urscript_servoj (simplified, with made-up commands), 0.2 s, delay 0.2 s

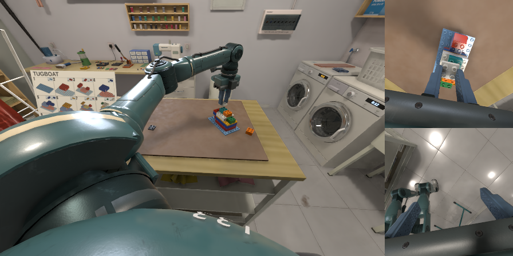R joints 29 104 -10 120 -69 101 -153, 302 -413 229, 0 0 -100, 0 -100 0, 110. L joints 93 38 -85 53 88 -98 90, 594 348 147, -2 0 -100, 97 -26 -2, 25. Torso joints 407. Base. Head 45 41. Camera 89 59 463, 53 53 -66, 71 -71 0
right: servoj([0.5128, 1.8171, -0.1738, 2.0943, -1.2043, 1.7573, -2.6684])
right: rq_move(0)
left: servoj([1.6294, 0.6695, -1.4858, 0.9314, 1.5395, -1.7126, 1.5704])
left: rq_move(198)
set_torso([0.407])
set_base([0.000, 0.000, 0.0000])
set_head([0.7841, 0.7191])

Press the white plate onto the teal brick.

right: servoj([0.5134, 1.8171, -0.1747, 2.0937, -1.2038, 1.7573, -2.6690])
left: servoj([1.6034, 0.6254, -1.4878, 0.8725, 1.5218, -1.6749, 1.5040])
left: rq_move(255)
set_base([0.000, 0.000, 0.0001])
